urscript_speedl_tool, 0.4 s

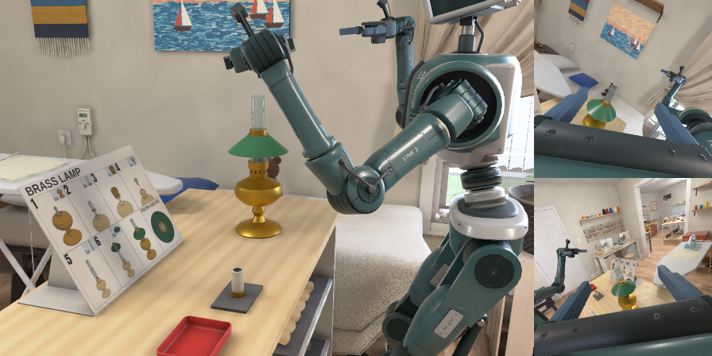R 278 4 1703, -85 8 -52, -52 1 85, 110. L -18 50 1132, -5 7 100, 96 -27 7, 110. Base. Camera 566, 0 27 96, 100 0 0

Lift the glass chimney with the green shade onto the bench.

speedl(in_tool([0.006, 0.006, 0.146, 0.31, -0.12, 0.30]), a=5) # right
rq_move(0) # right
speedl(in_tool([0.000, 0.000, 0.000, 0.00, 0.00, 0.00]), a=5) # left
rq_move(0) # left
set_base([0.000, 0.000, 0.000])
